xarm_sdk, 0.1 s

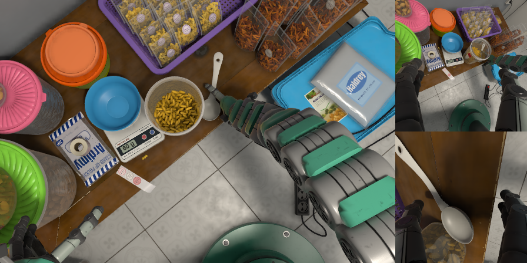R 718 -101 11, 39 12 -91, -87 -27 -41, 126, tips 0 -75 146, 12 74 147, -12 74 147. L 565 312 497, 56 -33 -76, -18 -94 28, 126, tips 0 75 145, 12 -74 147, -12 -74 147. Camera 558 45 1117, 10 -3 -99, -39 -92 0
right.set_servo_cartesian([717.7, -100.5, 11.1, -155.8, -0.1, -72.8])
right.set_gripper_position(850)
right.move_thumb(0.0, -75.0, 145.5)
right.move_index(11.5, 73.7, 146.7)
right.move_middle(-11.5, 73.7, 146.7)
left.set_servo_cartesian([564.9, 312.2, 496.6, 159.7, -36.0, 1.7])
left.set_gripper_position(850)
left.move_thumb(0.0, 75.2, 145.4)
left.move_index(11.5, -74.1, 146.5)
left.move_middle(-11.5, -74.1, 146.5)

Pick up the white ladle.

right.set_servo_cartesian([717.6, -100.6, 8.1, -156.2, 0.2, -72.8])
right.move_thumb(0.0, -74.9, 145.6)
right.move_index(11.5, 73.6, 146.8)
right.move_middle(-11.5, 73.6, 146.8)
left.set_servo_cartesian([565.0, 312.1, 496.6, 159.7, -36.0, 1.7])
